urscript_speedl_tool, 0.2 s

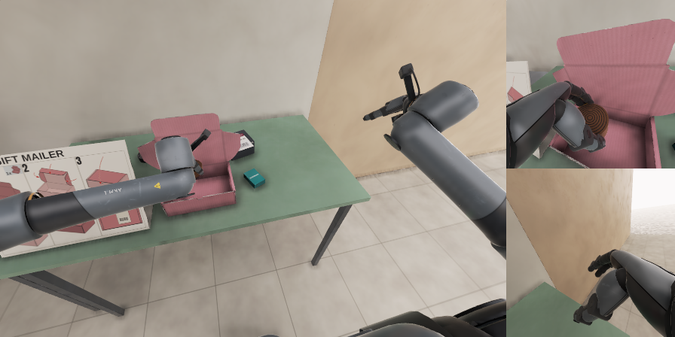R 369 282 525, -31 68 67, 88 -7 48, 78, tips 17 0 124, 28 95 125, 6 94 125, -13 40 67. L -203 452 475, 23 92 33, 80 1 -60, 64, tips 17 -7 124, 27 -87 125, 6 -89 124, -14 -43 56. Base. Camera 615, 0 70 72, 100 0 0

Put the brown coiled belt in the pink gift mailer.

speedl(in_tool([0.049, -0.191, 0.136, 0.13, -0.15, -0.08]), a=5) # right
rq_move(45) # right
set_thumb([0.000, 0.000, 0.000]) # right
set_index([0.000, 0.000, 0.000]) # right
set_middle([0.000, 0.000, 0.000]) # right
set_ring([0.000, 0.000, 0.000]) # right
speedl(in_tool([0.039, 0.046, 0.201, -0.02, -0.05, 0.04]), a=5) # left
rq_move(124) # left
set_thumb([0.000, 0.000, 0.000]) # left
set_index([0.000, 0.000, 0.000]) # left
set_middle([0.000, 0.000, 0.000]) # left
set_ring([0.000, 0.000, 0.000]) # left
set_base([0.000, 0.000, 0.00])
